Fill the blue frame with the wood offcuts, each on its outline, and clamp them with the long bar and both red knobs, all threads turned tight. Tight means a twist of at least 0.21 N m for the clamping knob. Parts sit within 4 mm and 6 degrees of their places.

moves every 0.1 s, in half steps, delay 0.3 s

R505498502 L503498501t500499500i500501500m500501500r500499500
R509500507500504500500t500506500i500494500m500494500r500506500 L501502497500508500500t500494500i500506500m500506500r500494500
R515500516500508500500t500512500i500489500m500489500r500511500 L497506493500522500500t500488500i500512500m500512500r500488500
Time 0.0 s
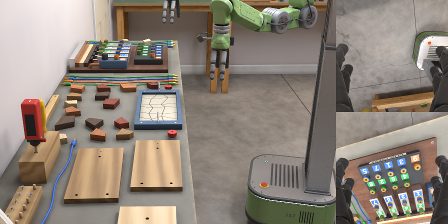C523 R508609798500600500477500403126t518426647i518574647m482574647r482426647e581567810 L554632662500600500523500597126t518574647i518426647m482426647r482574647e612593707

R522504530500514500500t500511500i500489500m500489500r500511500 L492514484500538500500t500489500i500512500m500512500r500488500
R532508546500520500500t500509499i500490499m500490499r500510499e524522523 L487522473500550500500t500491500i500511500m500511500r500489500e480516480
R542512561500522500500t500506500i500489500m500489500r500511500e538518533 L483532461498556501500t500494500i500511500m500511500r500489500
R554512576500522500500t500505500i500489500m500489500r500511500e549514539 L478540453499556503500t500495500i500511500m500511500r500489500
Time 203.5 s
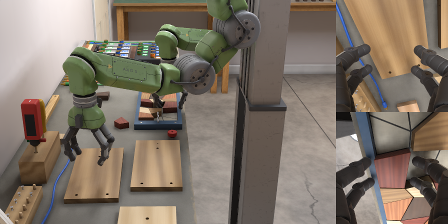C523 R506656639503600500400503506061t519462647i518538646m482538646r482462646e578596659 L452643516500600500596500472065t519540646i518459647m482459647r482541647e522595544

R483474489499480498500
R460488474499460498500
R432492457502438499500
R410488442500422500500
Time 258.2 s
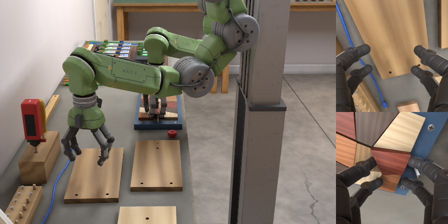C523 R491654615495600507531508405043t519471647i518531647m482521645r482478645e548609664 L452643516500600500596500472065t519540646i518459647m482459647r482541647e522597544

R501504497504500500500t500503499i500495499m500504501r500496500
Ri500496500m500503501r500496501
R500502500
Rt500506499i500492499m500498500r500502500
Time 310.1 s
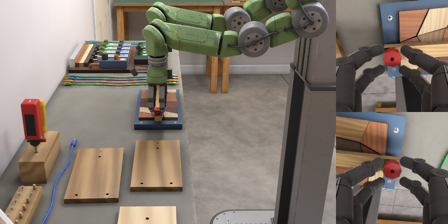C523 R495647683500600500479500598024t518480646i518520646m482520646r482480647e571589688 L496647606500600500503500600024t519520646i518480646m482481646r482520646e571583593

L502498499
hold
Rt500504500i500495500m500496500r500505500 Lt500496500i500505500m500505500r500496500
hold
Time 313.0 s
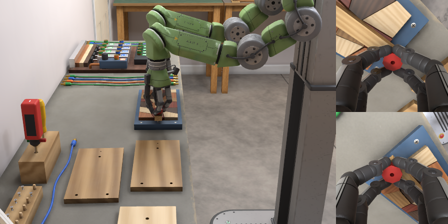C523 R495648683500600500562500422002t519491646i518509646m482509646r482491646e570600688 L496648606500600500542500409000t520508645i518492646m482493645r482509646e571594593

R502498499498614501500m500495498r500506498 L501498497500612500500i500506497r500493497
R502498499498614501500t500503499 L502498499500612500500t499498500i500506498m500505498r500494498
R502498499500612500500 L502498499500612500500i500506498r500495498
R502498499499612498500 L500500500500612500500i500505498m500504498
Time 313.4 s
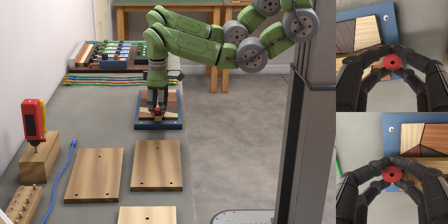C523 R495648683500600500482500402002t519491646i518509646m482509646r482491646e570604688 L496648606500600500460500408000t520508645i518492646m482492646r482509646e571597593

R502498499500614500500 L500500500500614500500t499499500i500504499m500503499r500496499
R502498499500614500500t499502499i500496498m500497499r500504498 L500500500501614502500t499500500i500503499m500502499r500497499
R502498499500614500500m500498499 L502500499501612502500i500502499r500498500
R502498499500614500500t499501500i500497499r500503499 L502500499500612500500t499501500m500502500
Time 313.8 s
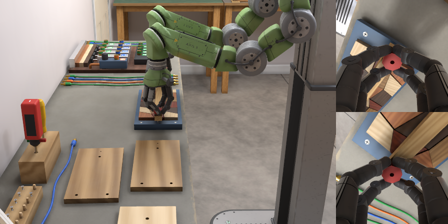C523 R495648683500600500414500449001t519491646i518509646m482509646r482491646e569606688 L496648606500600500405500468000t520507646i518491646m482492646r482509646e570599593

R502498499500612500500 L500500500500612500500i500502499m500501499
R502498499500588500500t500502499i500496498m500497499r500504498 L500500500500588500500i500501500m500501500r500499500
R502498499500544500500e497500499 L502500499500544500500e496516501
Rt500501499i500497498m500498499r500503499
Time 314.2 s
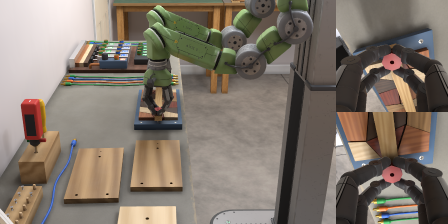C523 R495648683500600500409500541002t519491646i518509647m482510646r482491646e568609688 L496648606500600500419500559002t519508646i518490646m482491646r482509646e570602593

hold
Rt499503499i500494498m500495498r500505498 Lt499501501
Rt499502499i500495498m500496498r500504498 Lt499502501i500500499m500500499r500501500
R502496499t499497500i500501499m500502499r500498499 L502498499t499506501i500496500m500496500r500504500
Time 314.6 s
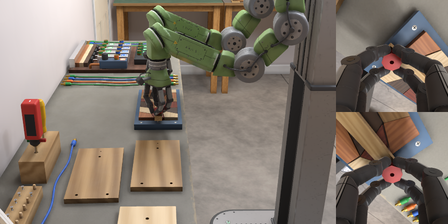C523 R495648683500600500418500557002t519491646i518510646m482510646r482491646e568609688 L496648606500600500432500573002t519508646i518490647m482490647r482509646e569604594

R502492499t499491501i500508500m500508501r500491500 L500494500t499510500i500492500m500492500r500508500
R502484499t500490501i500510500m500510501r500490501 L500486500t499510500i500491500m500491500r500509500
R502478499500474500500t500491501i500510501m500509501r500490501 L502480499500474500500t500507500i500492500m500491500r500508500
R503480501500430500500i500505501m500505501r500493501 L504480499500428500500t500503500i500496500m500494500r500504500
R503484501500398500500t500499500m500501500r500498500 L504484499500398500500m500498500
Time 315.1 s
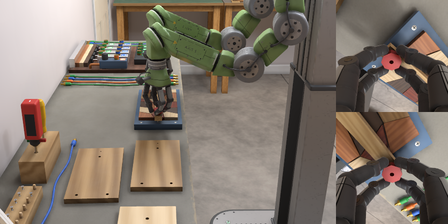C523 R494647683500600500418500557015t518484646i518515646m482516646r482485646e568608688 L495647606500600500432500573017t518517646i518484646m482484647r482516646e569604594

R502492499500388500500 L502490499500388500500
R502498499500388500500i500499500 L501498502500386500500m500501500
R502500499500388500500r500501500 L501500502500386500500m500501500
R502500499500386500500 L502500499500386500500e502492499
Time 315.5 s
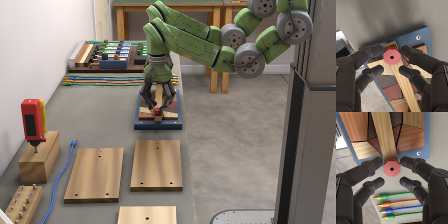C523 R495644683500600500401500485024t519480647i518520647m482520646r482480647e568605688 L496644606500600500400500505024t518520646i518480646m482479646r482519646e569600594

R502498499500386500500 L502498499500386500500
R503498501500386500500 L502498499500386500500
R503500501501386502500 L504500499500386500500
R502498499501386502500 L502498499500386500500
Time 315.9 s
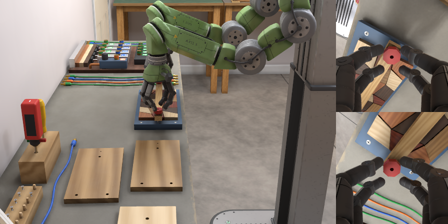C523 R495644683500600500438500422023t519480647i518519647m482520646r482480647e569602688 L495644606500600500424500435024t518520646i518480646m482480646r482519646e570597593

R502498499500386500500 L503498501500386500500
R502498499500388500500 L503498501500386500500
R503500501500388500500 L502500499500386500500
R503500501500386500500 L500498500500386500500e500492500
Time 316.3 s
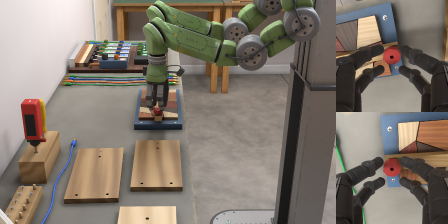C523 R495644683500600500518500402023t519480647i518519647m482520646r482480647e570599688 L496644606500600500499500400024t518520646i518480646m482480646r482519646e571593593

R502498499500386500500 L502498499500386500500
R502498499501388502500 L502498499501386502500
R502498499501386502500 L502500499501386502500
R503498501500386500500 L503498501500386500500
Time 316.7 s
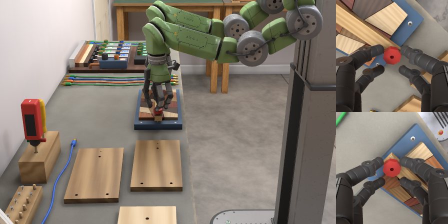C523 R495644683500600500586500449023t519480647i518519647m482520646r482480647e570595688 L495643606500600500575500433024t518520646i518480646m482480646r482519646e571590593

R502500499500386500500 L503498501500386500500
R502500499500388500500 L502500499500386500500
R502498499500388500500 L502500499500386500500
R503498501501388502500e500492500 L502498499501386502500e500490500
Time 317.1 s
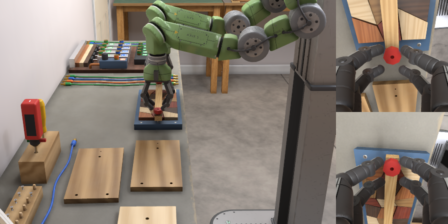C523 R495644683500600500595500531023t519480647i518519647m482520646r482480647e571592688 L496644606500600500599500513024t518520646i518480646m482480646r482519646e571586593

R503500501501388502500 L502498499500386500500e500502500
R502500499500386500500 L503500501500386500500
R502504499500386500500 L503504501500386500500e500502500
R503514501500412500500 L502514499500412500500
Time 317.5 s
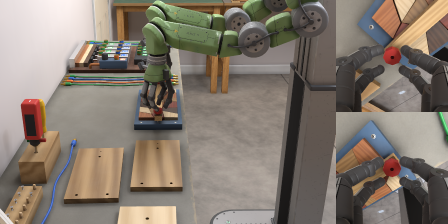C523 R495644683500600500540500592023t519480647i518519647m482520646r482480647e571589688 L496644606500600500555500583024t518520646i518480646m482480646r482519646e572584593

R502522499500458500500 L502522499501456502500
R502520499 L502522499
R502508499498500501500
hold
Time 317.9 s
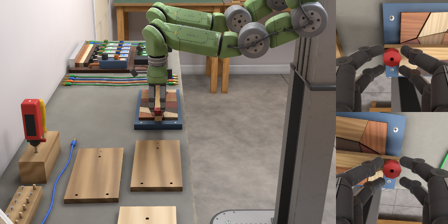C523 R495647683500600500480500598023t519480647i518519647m482520646r482480647e571588688 L496647606500600500497500600024t518520646i518480646m482480646r482519646e572584593

hold
Rt500503500i500496500m500498500r500503500 Lt500498500i500502500m500502500r500498500
Rt500505500i500494500m500495500r500505500 Lt500495500i500504500m500505500r500495500
Rt500505500r500505500 Li500504500
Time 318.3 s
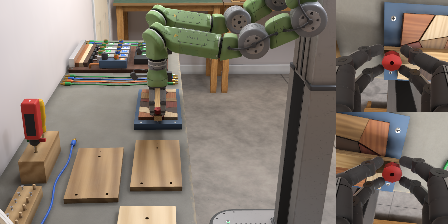C523 R495648683500600499480501598023t519480647i518519647m482520646r482480647e572588688 L495648606500600500496500600024t518520646i518480646m482480646r482519646e572585593

Rt500505500i500494500m500495500r500505500 Lt500496500i500504500m500505500r500495500
Rt500505500i500495500m500495500r500505500 Lt500496500i500504500m500505500r500495500
Rt500504500m500495500r500505500 Lt500496500i500504500m500505500r500499500
Rt500503499i500494498m500496499r500505499 Lt500496500i500504500m500499500r500501500
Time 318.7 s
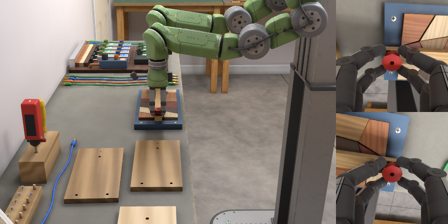C523 R495648683500600499480501598012t519486647i518514647m482515646r482485647e572588688 L495648606500600500497500600015t518515646i518484646m482485647r482515647e572585593

Rt500508497i500487495m500489496r500512496 Lt500498499i500503499m500504498r500495498
Rt500511495i500482492m500484493r500516492 Lt500494498i500509497m500511496r500488496
Ri500485493m500486494r500514493 Lt500493497i500511496m500514495r500485495
R502498499500506500500t499507497i500489495m500490496r500511495 L503498501500508500500i500509496
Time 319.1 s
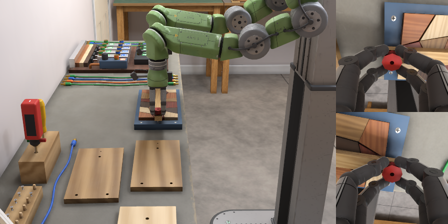C523 R495648683500600500480500598005t519490646i518510647m482511646r482489647e572588688 L496648606500600500497500600007t518511646i518488646m482486647r482514647e572585593

R502498499500546500500t499503499i500493497m500494498r500507498e500500500 L503498501500548500500t500493497i500510496m500513495r500487495
R502498499500590500500t499502500i500495498m500496499r500504499 L503498501500590500500t500494498i500508497m500510496r500490496
R502498499500610500500m500496499 L502498499498610501500i500509496m500511496r500489496
R502500499500612500500i500495498 L500498500498614501500t499494497i500511495m500512495r500488495
